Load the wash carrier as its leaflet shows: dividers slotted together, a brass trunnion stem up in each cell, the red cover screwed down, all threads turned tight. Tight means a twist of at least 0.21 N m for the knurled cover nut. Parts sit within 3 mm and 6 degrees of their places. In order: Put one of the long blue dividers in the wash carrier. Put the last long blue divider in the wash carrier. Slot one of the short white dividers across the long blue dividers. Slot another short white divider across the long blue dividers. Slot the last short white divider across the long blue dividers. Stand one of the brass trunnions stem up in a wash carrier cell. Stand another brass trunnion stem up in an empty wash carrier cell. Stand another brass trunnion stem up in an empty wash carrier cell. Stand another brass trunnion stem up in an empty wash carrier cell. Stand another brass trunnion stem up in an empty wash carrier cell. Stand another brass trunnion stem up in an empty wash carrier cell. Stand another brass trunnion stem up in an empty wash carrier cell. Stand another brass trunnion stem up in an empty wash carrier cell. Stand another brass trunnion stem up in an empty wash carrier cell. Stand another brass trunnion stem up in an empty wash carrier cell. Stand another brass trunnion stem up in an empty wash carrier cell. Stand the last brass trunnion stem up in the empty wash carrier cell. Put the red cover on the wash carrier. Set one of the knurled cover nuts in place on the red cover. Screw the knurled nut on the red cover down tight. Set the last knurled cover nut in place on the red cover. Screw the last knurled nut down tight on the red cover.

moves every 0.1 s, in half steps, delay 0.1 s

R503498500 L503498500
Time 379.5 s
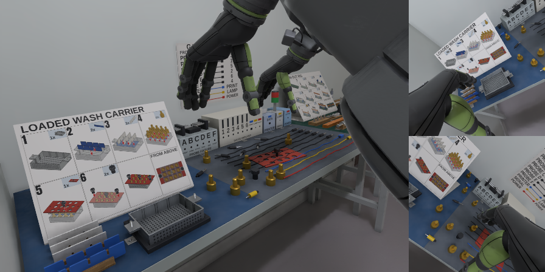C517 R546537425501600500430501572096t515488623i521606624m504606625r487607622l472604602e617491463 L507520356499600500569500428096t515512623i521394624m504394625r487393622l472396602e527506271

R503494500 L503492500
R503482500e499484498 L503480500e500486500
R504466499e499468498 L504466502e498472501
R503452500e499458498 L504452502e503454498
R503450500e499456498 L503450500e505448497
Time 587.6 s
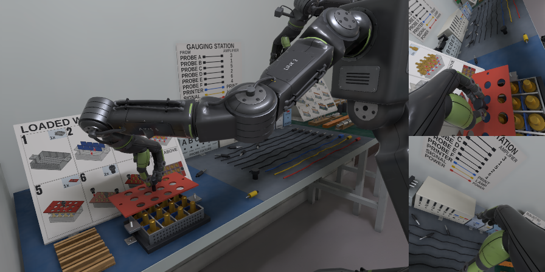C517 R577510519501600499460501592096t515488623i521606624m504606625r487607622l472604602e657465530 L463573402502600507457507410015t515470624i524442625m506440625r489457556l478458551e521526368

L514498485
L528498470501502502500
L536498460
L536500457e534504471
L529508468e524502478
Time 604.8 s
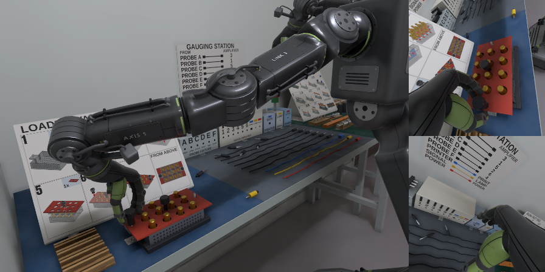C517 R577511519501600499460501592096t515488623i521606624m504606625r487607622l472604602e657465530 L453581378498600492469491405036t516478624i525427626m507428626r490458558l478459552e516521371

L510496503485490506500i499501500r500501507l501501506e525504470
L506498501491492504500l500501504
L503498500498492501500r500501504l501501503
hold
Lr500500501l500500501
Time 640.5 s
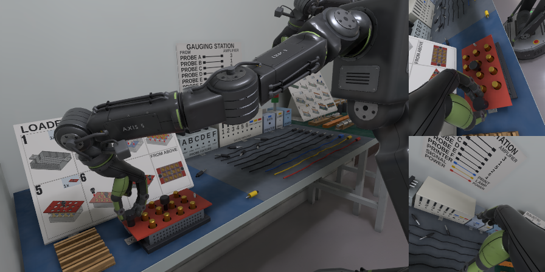C517 R577510519501600499460501592096t515488623i521606624m504606625r487607622l472604602e657465530 L453581379487598489429483432021t514472624i524436625m506436625r490458556l478458551e511517375

L503494498500568500500
L504494499498524501500
hold
hold
Lt501484495i499509497m500507497r500499500
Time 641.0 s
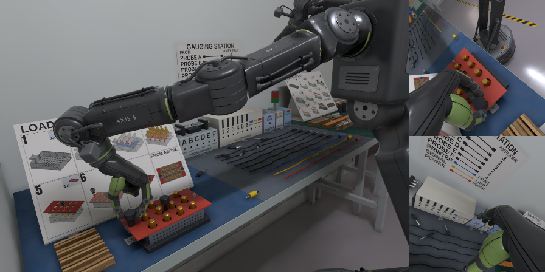C517 R577510519501600499460501592096t515488623i521606624m504606625r487607622l472604602e657465530 L453581379484598493412482456021t514471624i524436626m506436625r490458556l478458551e509515378

Lt500494499i499504499m500503499
L503494500501498502500t500501500i500499500m500499500r500501500
L503494500501494502500t500503500i500497500m500497500r500501500
L504496502500480500500t500505500i500496500m500496500
L507498503500462500500t500507500i499494500m500494500r500502502l500501501
L506500501500434500500t500504500r500501506l501502505
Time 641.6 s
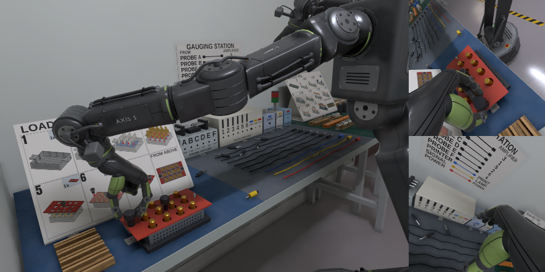C517 R577510519501600499460501592096t515488623i521606624m504606625r487607622l472604602e657465530 L452581379485598491420482443031t514476624i524430626m506430626r490459556l478458551e510516377

L504500499500410500500m501498500r500501505l500502504
L504498499500400500500i500500499l501502506e546526448
L503496498498398501500t501500500r500499504
L502496499500396500500l501500504
L500496500500396500500r500499503l500500502
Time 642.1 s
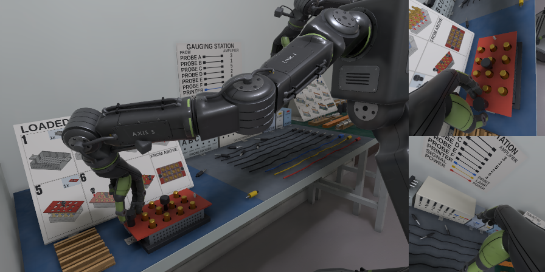C517 R577510519501600499460501592096t515488623i521606624m504606625r487607622l472604602e657465530 L453581379499599483497483402035t515478624i524428625m507428626r490459564l479461558e523524364

L500498500500396500500r500500502
L500498500500396500500
L502498499500396500500r500501501
L502496499501396502500
L502496499501398502500
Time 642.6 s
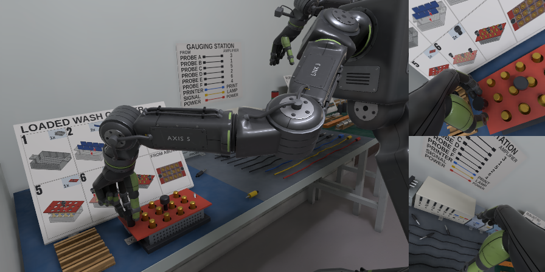C517 R577510519501600499460501592096t515488623i521606624m504606625r487607622l472604602e657465529 L453581379514599490580483443035t515478624i524428625m507428626r490460566l478461559e539532356

L502498499500398500500
L500500500500396500500
L502500499500396500500
L502498499500396500500
L503498498499396498500e473518534
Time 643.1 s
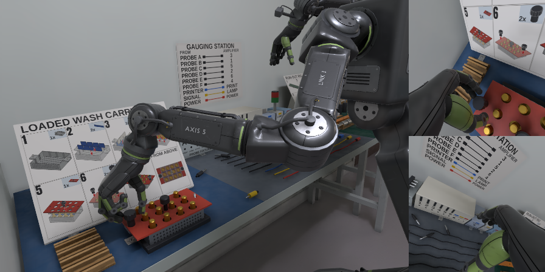C517 R577510519501600499460501592096t515488623i521606624m504606625r487607622l472604602e657465529 L453582379516598507592483535035t515478624i524428625m507428626r490460566l478461559e542539360

L503496498499396498500
L503496498499404498500
L503498498499440498500
L503498500499478498500
hold
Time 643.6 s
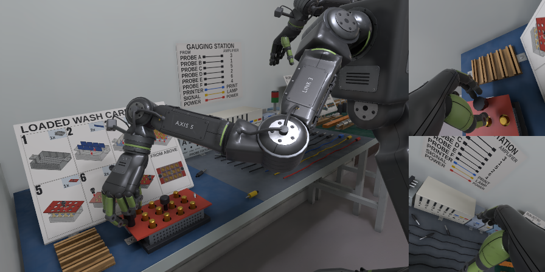C517 R577511519501600499460501592096t515488623i521606624m504606625r487607622l472604602e657465529 L453581379509598515551482584035t515478624i524428625m507428626r490460566l478461559e535542368

hold
L502496496500502500500t500495500i500504501m500506500
L500496497500504500500
Lt500495500i500504500m500506500
L502498499500504500500t500496500i500507500m500506500
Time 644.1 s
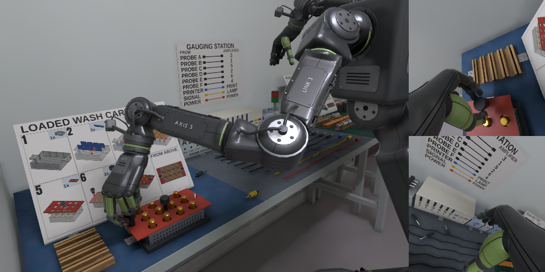C517 R577510519501600499460501592096t515488623i521606624m504606625r487607622l472604602e657465529 L453581379509598515552482584026t515474624i524432626m507434626r490460566l478461559e535542368

Lt500499500m500501500
Lt500501500i500506500
L503498500500502500500t500491498i499504499m499506498
L503498500500506500500t502475492i498511496m499513495r500500497l501499498
L503498500500516500500t503467488i498515494m499516493
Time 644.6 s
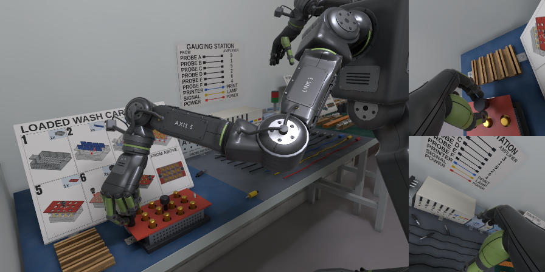C517 R577510519501600499460501592096t515488623i521606624m504606625r487607622l472604602e657465530 L453581378510598514554483582023t515474624i524436626m506436626r490460566l478461559e535542368

L503496500502530499500t503469488r500500497l501499497e511490480
L503496500502560499500i498515494m500515493r500500497
L501496502501588502500l500500498
L501496502501600502500t503468487i497516494m499516493r500500497l500500498
L502496503502602499500t503464484i496518493m498518491r500500497l500500498
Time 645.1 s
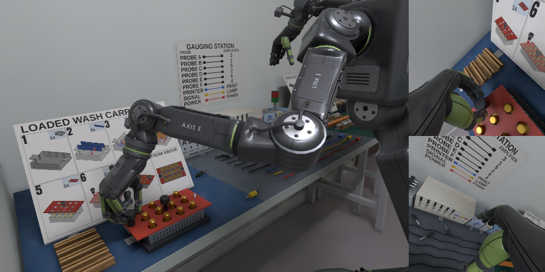C517 R577510519501600499460501592096t515488623i521606624m504606625r487607622l472604602e657465529 L453581378517598506592482534020t516472624i525436625m507437625r490460561l479460555e541538359

L502496503502602499500t503461481i496521492m499520490l500499498
L504496502501602502500t504460480i496522491m500521489r500499497l500499498
L504496502501602502500m500521490l500499498
L505496504502600499500l500499498
L507496503502592499500
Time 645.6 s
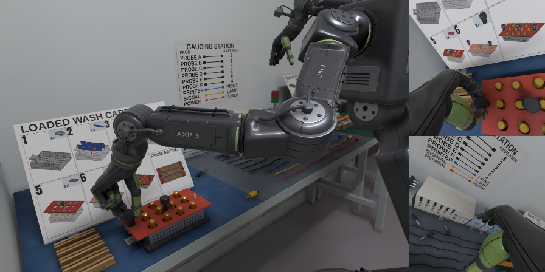C517 R577510519501600499460501592096t515488623i521606624m504606625r487607622l472604602e657465530 L452581379515599491586483452020t517471624i524436625m509437625r490459557l478459552e540532355

L508496501502584499500t503459480r500499499
L508496501502580499500
L508496501499580498500
L510496500499580498500r499498499
L509496499500580497500
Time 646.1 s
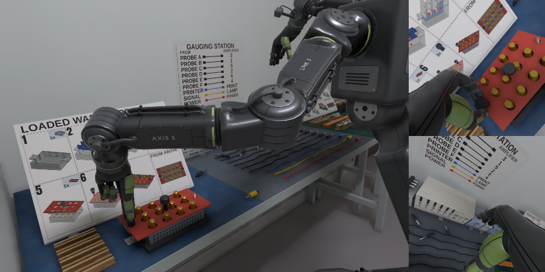C517 R577511519501600499460501592096t515488623i521606624m504606625r487607622l472604602e657465530 L452581379502599483520483404020t521472624i523436625m509438625r490458556l478458551e528526361

L510496498500580497500
L512496496499578498500t496459479m496518491
L514496495499580498500
L513496494499576498500t490459480m497516492
L510494493499546498500
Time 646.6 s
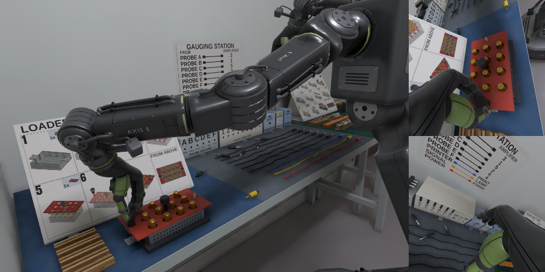C517 R577511519501600499460501592096t515488623i521606624m504606625r487607622l472604602e658465530 L452581379489598486452483414016t527469623i522434625m505442624r490457556l478458551e515519370

L508494494498518497500t487462481i499525490m501514493
hold
Lt485464481m501515492
Lt490470487i495518494m500512494
Lt495490497i497505499m500505498
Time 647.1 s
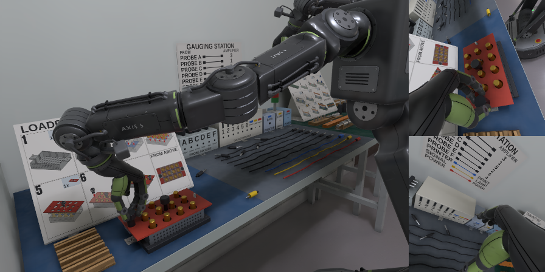C517 R577510519501600499460501592096t515488623i521606624m504606625r487607622l472604602e657465530 L452581379489599487446483418015t526468623i528436625m504440625r490457556l478458551e514518372

Lt501501500i499498500m501500500
Lt501503500i499496500m501497500
L509492499t500505500i499495500m501495500
L510474498499498498500t493516500i499486499m501482499r500502504l501502502
L511456505499496498500t490515501i497489500m502482499r500501503l500501503
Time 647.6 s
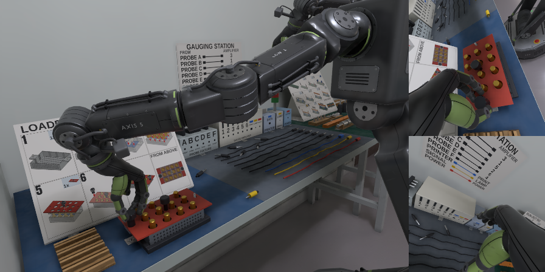C517 R577511519501600499460501592096t515488623i521606624m504606625r487607622l472604602e657465530 L452580379489598486445483418024t528472623i527430626m504435626r490457556l478458551e514518372

L519450531500490500500t490510501i497494500m502486499r500502507l501502506
L531452559502484499500i498501500m501497500r500500504l500501504e535510466
L543464578504482499500t497500500m500502501r500501503
L548476589506480501500t498499500m500503501r500500502l500500502
L548484593505478504500r500500502
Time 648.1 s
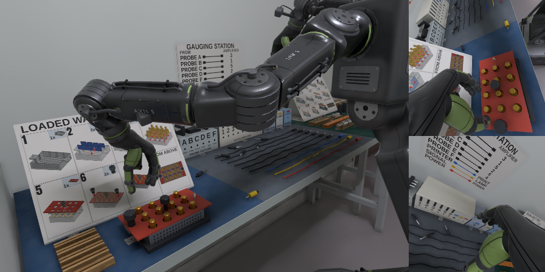C517 R577510519501600499460501592096t515488623i521606624m504606625r487607622l472604602e657465530 L461569395491599487457484411047t516484624i524423625m506422625r490459563l478461557e523522363

L550486595505478504500r500500502
L550486595508480504500r500500502l501500501
L550488595507480507500l501500501e519522496
L551488596507480507500r500501501
L550486595507480510500r500501501
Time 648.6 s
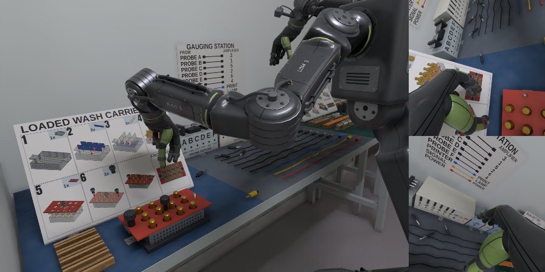C517 R577510519501600499460501592096t515488623i521606624m504606625r487607622l472604602e657465529 L474566422488599489476487404046t515484624i524423625m506422625r490459565l479461559e530529361

L550486595508480511500
L550486595506480513500
L550486595506480513500
L550486595505482514500
L546486597505482514500
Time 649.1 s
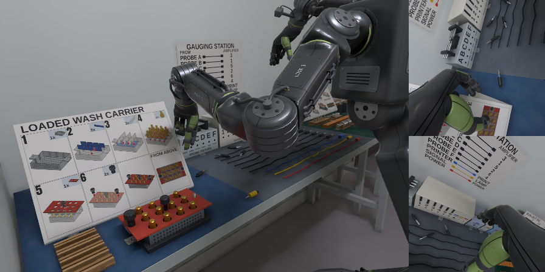C517 R577510519501600499460501592096t515488623i521606624m504606625r487607622l472604602e657465529 L486563448478597490496489401046t515484624i524423625m506422625r490460566l479461559e528532365

L540484599505480514500
L528484602504480512500
L514482600502480510500e421444568
L500484580503484508500
L491486560503486505500
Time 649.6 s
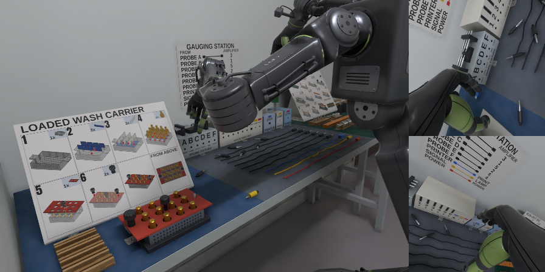C517 R577511520501600499461501592096t515488623i521606624m504606625r487607622l472604602e657465529 L491559474469594487514491401046t515484624i524423625m506422625r490460566l479461559e509521381

L487488551502488503500
L480486551502488503500e481510560
L467484557504486502500e501564575
L458484566503484500500e506570589
L447482571503480498500
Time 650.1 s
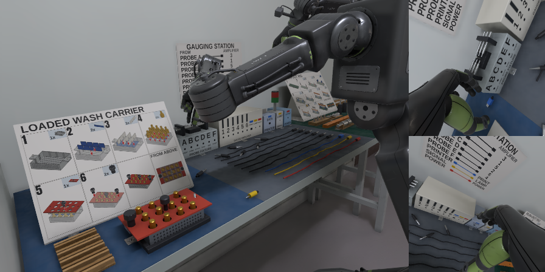C517 R577510519501600499460501592096t515488623i521606624m504606625r487607622l472604602e657465529 L484556488469594485527493404046t515484624i524423625m506422625r490460566l479461559e505523395

L434480573507478495500
L425484570509478491500
L420492566511478485500
L418506560515476482500
L416524554518476480500
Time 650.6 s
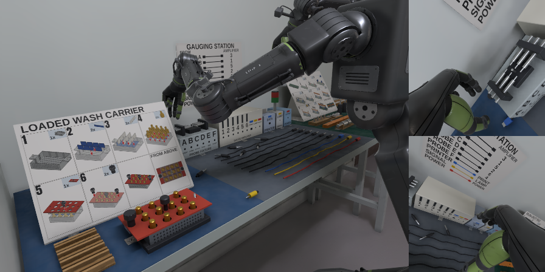C517 R577510519501600499460501592096t515488623i521606624m504606625r487607622l472604602e657465529 L462554509484598487548496412046t515484624i524423625m506422625r490460566l479461559e506529426

L426550537516476481500
L439574518516476484500
L455588505513478491500
L469590497511480495500
L483578497509484499500
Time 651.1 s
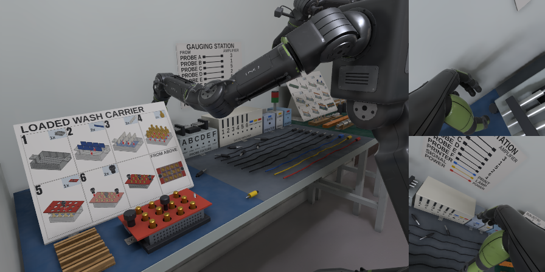C517 R577511519501600499460501592096t515488623i521606624m504606625r487607622l472604602e657465529 L447574515500600498564498423046t515484624i524423625m506422625r490460566l479461559e510531438

L495562496504490502500
L499538496501494502500
L501514494
hold
hold
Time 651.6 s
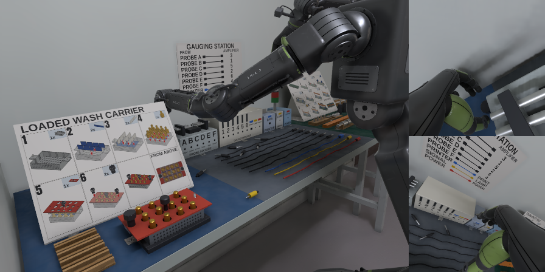C517 R577510519501600499460501592096t515488623i521606624m504606625r487607622l472604602e657465529 L446583515500600499568500427046t515484624i524423625m506422625r490460566l479461559e512534439

L503496498
hold
hold
L503494498
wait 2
L504514499t500498500i500502500m500503500
L503532500501500502500t500495499m500503499
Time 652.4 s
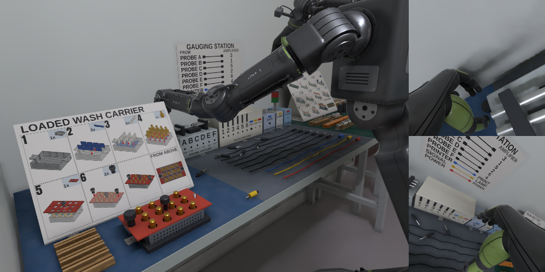C517 R577510519501600499460501592096t515488623i521606624m504606625r487607622l472604602e657465529 L446583515500600500568500427046t515484624i524423625m506422625r490460566l479461559e512534439

L503538500t501481497i499509499m500509498r500500498l500500499
L504530499t500495499i499503500m500503499r500500499l500501500
L504516499t501484497i499509499m500509498r500500498l500500498
Lt499508502i500498501m500498502r500500501l500500501
hold
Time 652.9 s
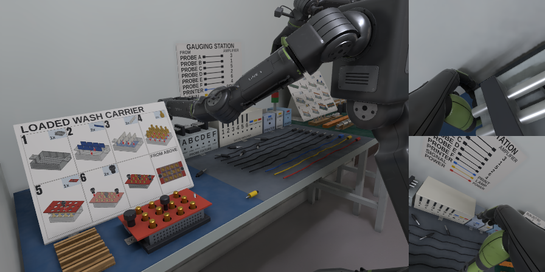C517 R577511519501600499460501592096t515488623i521606624m504606625r487607622l472604602e657465529 L446592515499600500568500427024t516470622i523431625m506431624r490460565l478461558e514535441

Lt499511502m500496502
Lt500505500m500498500
Lt500494500i500506500m500506500
Lt500493500
Li500506500
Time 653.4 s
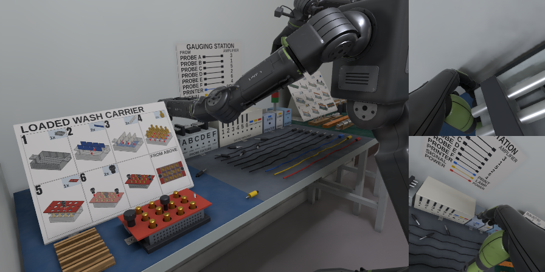C517 R577510519501600499460501592096t515488623i521606624m504606625r487607622l472604602e657465529 L446592515499600500568501427032t515477624i523430626m506430626r490460566l478461560e514535441

Lt500495500i500506500m500506500
Lt500495500i500506500m500506500
Lt500500499i500506500m500502499
Lt500495498i500503499m500503498
Lt501487496i499504498m500506497r500499498l501500498
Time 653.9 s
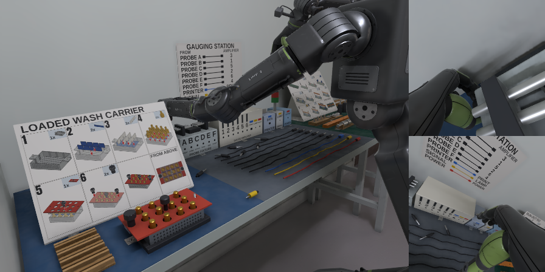C517 R577510519501600499460501592096t515488623i521606624m504606625r487607622l472604602e657465529 L446591515499600500568501427023t515474625i524437626m506435626r490460566l478461560e514535441

Lt502482495i499505497m500507497r500500497
Lt501486497i499505498m500506498l501499497
L504490499r500500497
L504472499r500500497l501500498
L503450498500498500500t501488497l500500498
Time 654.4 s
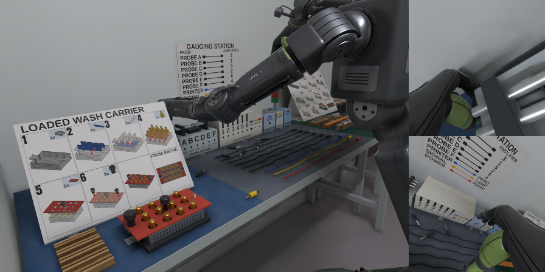C517 R577511519501600499460501592096t515488623i521606624m504606625r487607622l472604602e657465529 L446591515499600500568500427021t515472624i524437625m506435626r490460563l479460557e514535441

L505428497500492500500r500500497l500500498
L507412493500486500500
L514402485500480500500t501487496m499507497r500499497l500499498
L525404477500478500500t501485496i499507498m499508497l500499498
L541418461500476500500t501484496i499508498m500509497r500499498l500499498
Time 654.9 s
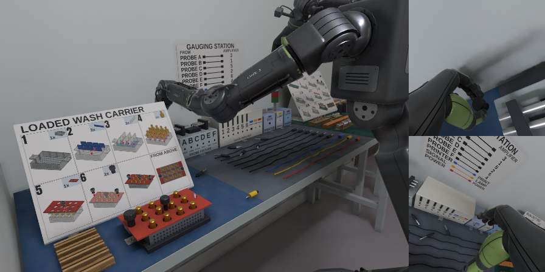C517 R577510519501600499460501592096t515488623i521606624m504606625r487607622l472604602e657465529 L448569513499600500577501436021t515472624i524437625m506435626r490459559l478459553e510533434

L555440446499476498500t501483496r500499498l500499498
L567470436499478498500t501483495
L574496431497478500500m499509496r500499499e502518430
L578512430497478500500
L577520429497478500500
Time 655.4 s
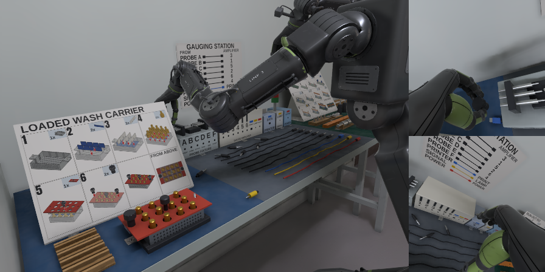C517 R577510519501600499460501592096t515488623i521606624m504606625r487607622l472604602e657465529 L463559500498600500588501452021t515471624i524437625m507435626r490458556l478458551e510537419

L573524427496478498500
L569526424496476498500
L560524419494476499500
L554522413494476499500
L545520407496476501500
